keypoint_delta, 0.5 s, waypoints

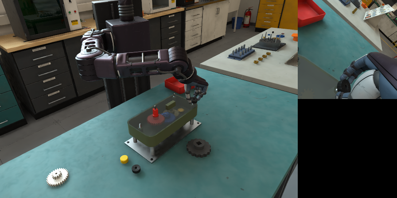R 137 399 663, 0 100 0, 79 0 61, 21, tips 13 23 104, 20 54 106, 5 59 105, -8 34 49, -18 34 45. Camera 518, -3 51 86, 100 6 0

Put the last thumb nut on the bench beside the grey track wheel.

R500498500512500509489500490t502505499i499495498m500501500r500502500l500500500
